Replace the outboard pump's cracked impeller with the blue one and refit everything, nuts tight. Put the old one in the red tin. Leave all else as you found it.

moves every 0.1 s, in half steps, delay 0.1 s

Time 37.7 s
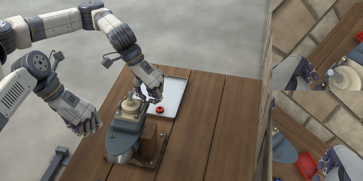C538 R461679438500600500595500469005t517533606i518562608m507543574r490541566l479539560e407634367 L504699490500600500417500556005t516469606i519442606m506457574r490460566l479461560e456669581

L476500474t503499500
L463500487t507499500
L454500503500502500500t509500500
L478498524t510500500
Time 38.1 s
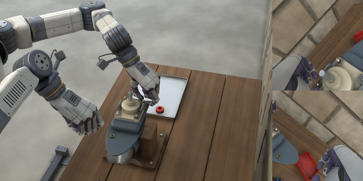C538 R461679438500600500595500469005t517533606i518562608m507543574r490541566l479539560e407634367 L498699489500600500418500557005t517467606i518438608m506457574r490460566l479461560e456669581

L519498541t503500500
L542502527e496494506
L553502510i499502499
L519504479t499500500
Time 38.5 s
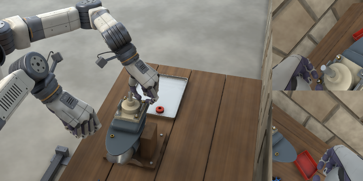C538 R460679438500600500595500469005t517533606i518562608m507543574r490541566l479539560e407634367 L504699492500600500418500557005t519467606i518438608m506457574r490460566l479461560e455668582

L479500459t498500500i500501500
L458496475
L454498499t506500500
L484500529t506499500
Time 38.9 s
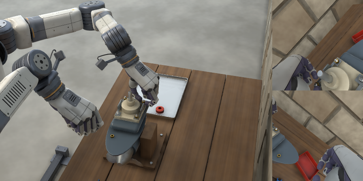C538 R460679438500600500595500469005t517533606i518562608m507543574r490541566l479539560e407634367 L498699489500600500418500557005t516467606i518438608m506457574r490460566l479461560e456669581

L519500543t502500500
L542502527t501500500
L553502510
L514502475t499500500
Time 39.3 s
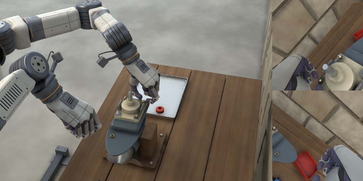C538 R460679438500600500595500469005t517533606i518562608m507543574r490541566l479539560e407634367 L504699492500600500418500557005t518467606i518438608m506457574r490460566l479461560e455669582

L479500457e514494475
L458498475e502490498
L452498501
L478498526
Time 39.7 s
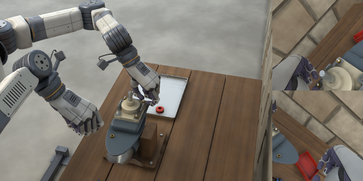C538 R461679438500600500595500469005t517533606i518562608m507543574r490541566l479539560e407634367 L498699489500600500418500557005t516468607i518438608m506457574r490460566l479461560e455668581

L519498543t503500500
L544502527t501500500
L553502510
L516502477
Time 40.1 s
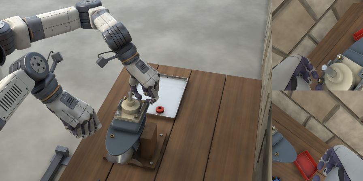C538 R460679438500600500595500469005t517533606i518562608m507543574r490541566l479539560e407634367 L504699492500600500418500557005t518468607i518438608m506457574r490460566l479461560e455668582

L479500457
L458498475
L454498501
L486500533t505499500
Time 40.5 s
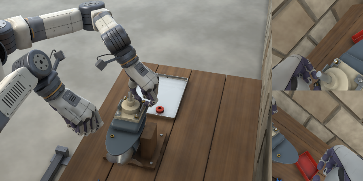C538 R460679438500600500595500469005t517533606i518562608m507543574r490541566l479539560e407634367 L498699489500600500418500557006t516468607i518438609m506457574r490460566l479461560e456669581

L519500543
L542502527t502500500i500502499
L549504507t500500499i500504498e509492485
L512502471t499500500
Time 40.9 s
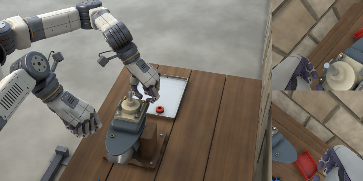C538 R460679438500600500595500469005t517533606i518562608m507543574r490541566l479539560e407634367 L504699492500600500418500557005t519468606i518438608m506457574r490460566l479461560e455668582

L479498455
L458498475
L452500503
L482500529t508499499
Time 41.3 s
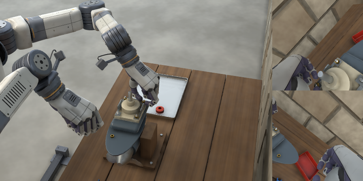C538 R461679438500600500595500469005t517533606i518562608m507543574r490541566l479539560e407634367 L498699489500600500418500557006t516468607i518438608m506457574r490460566l479461560e455668581

L519500541t502499499
L542502525i499502500
L553502512t499500500
L520504497
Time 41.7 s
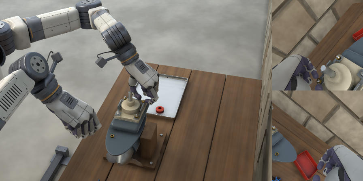C538 R460679437500600500595500469005t517533606i518562608m507543574r490541566l479539560e407634367 L504699492500600500418500557005t518467606i518438608m506457574r490460566l479461560e455669582

L481502487
L475496486
hold
hold
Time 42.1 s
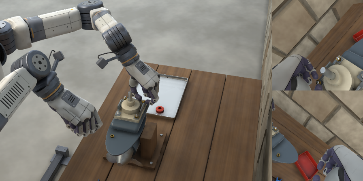C538 R460679437500600500595500469005t517533606i518562608m507543574r490541566l479539560e407634367 L501698490500600500418500557005t518467606i518439608m506457574r490460566l479461560e455669581

hold
hold
hold
hold
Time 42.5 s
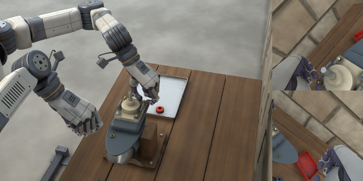C538 R460679438500600500595500469005t517533606i518562608m507543574r490541566l479539560e407634367 L501699490500600500418500557005t518467606i518439608m506457574r490460566l479461560e455669581

hold
L482502497
L470502496
L489500517
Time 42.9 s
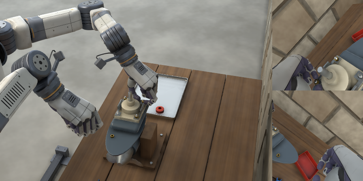C538 R461679438500600500595500469005t517533606i518562608m507543574r490541566l479539560e407634367 L498699489500600500418500557005t518467606i518438608m506457574r490460566l479461560e455669582

L521500537
L542500523i500502499e496496506
L540502497i501505498e511494481
L510502465i500501499e518498469
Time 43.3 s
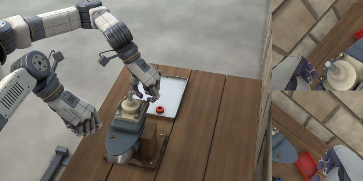C538 R461679438500600500595500469005t517533606i518562608m507543574r490541566l479539560e407633367 L504699492500600500418500557005t518467606i518438608m506457574r490460566l479461560e455668582

L479502453e516498471
L460498477
L456500503
L490500531t504499500
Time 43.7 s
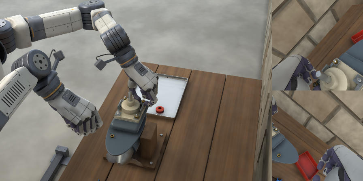C538 R460679438500600500595500469005t517533606i518562608m507543574r490541566l479539560e407633367 L498699489500600500418500557005t516467606i518437608m506457574r490460566l479461560e455668581

L519500541
L540500525
L538502493t499500500i501505499
L509500463t499500500i500502500
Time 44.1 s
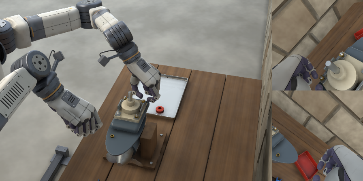C538 R460679438500600500595500469005t517533606i518562608m507543574r490541566l479539560e407633367 L504699492500600500418500557005t518467607i518438608m506457574r490460566l479461560e455669582

L479500453i500501500
L460498479
L456500505
L488502533t504499499e482494531
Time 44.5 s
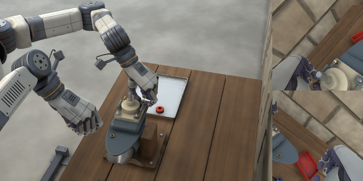C538 R460679438500600500595500469005t517533606i518562608m507543574r490541566l479539560e407633367 L498699489500600500418500557005t516468606i518438608m506457574r490460566l479461560e456669581

L519502541
L542500527
L546500505
L512502471t499500500
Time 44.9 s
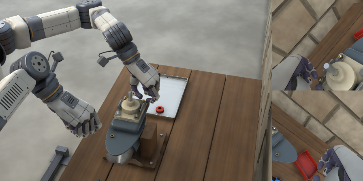C538 R460679438500600500595500469005t517533606i518562608m507543574r490541566l479539560e407634367 L504699492500600500418500557005t518467606i518439608m506457574r490460566l479461560e455668582

L479500455
L458498475
L456500501t506500500
L490502533t504499500
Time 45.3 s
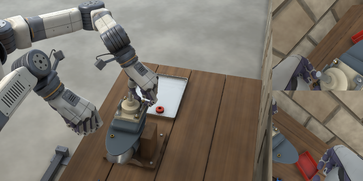C538 R460679438500600500595500469005t517533606i518562608m507543574r490541566l479539560e407634367 L498699489500600500418500557005t516467606i518438608m506457574r490460566l479461560e456669581

L519502543t503500500
L538500525t501500500
L536502493e511492483
Re498496500 L509500463t499500500e518492469
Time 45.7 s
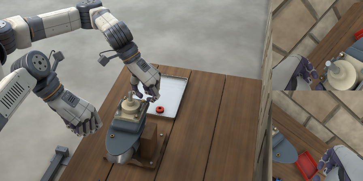C538 R460679438500600500595500469005t517533606i518562608m507543574r490541566l479539560e407634367 L504699492500600500418500557005t518468606i518439608m506457574r490460566l479461560e455668582

L479498453
L460498479
L456502505t507499500
L490502533
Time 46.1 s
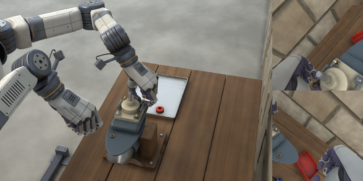C538 R460679438500600500595500469005t517533606i518562608m507543574r490541566l479539560e407633367 L498699489500600500418500557005t516467606i518438608m506457574r490460566l479461560e456668581

L519502541t502500500
L540500523
L549500507
L518502477t499500500
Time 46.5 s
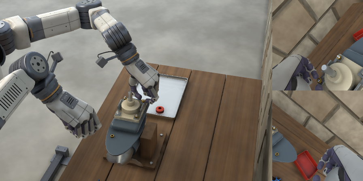C538 R460679438500600500595500469005t517533606i518562608m507543574r490541566l479539560e407633367 L504699492500600500418500557005t518467606i518439608m506457574r490460566l479461560e455669582

L481502459
L458498477e502494496
L456500503t505499500e489494519
L490502533
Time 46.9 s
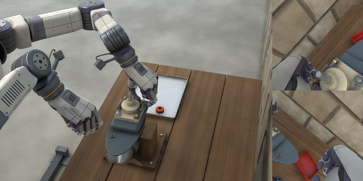C538 R460679438500600500595500469005t517533606i518562608m507543574r490541566l479539560e407633367 L498699489500600500418500557005t516467606i518438608m506457574r490460566l479461560e455668581

L519502543t502500500
L540500523
L551498506
L519502479
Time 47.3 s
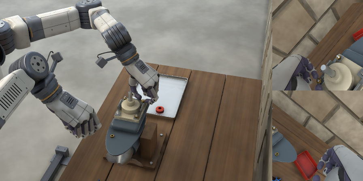C538 R460679437500600500595500469005t517533606i518562608m507543574r490541566l479539560e407633367 L504699491500600500418500557005t518467606i518439608m506457574r490460566l479461560e455668582

L481502459
L458498477
L458496503
L490500535
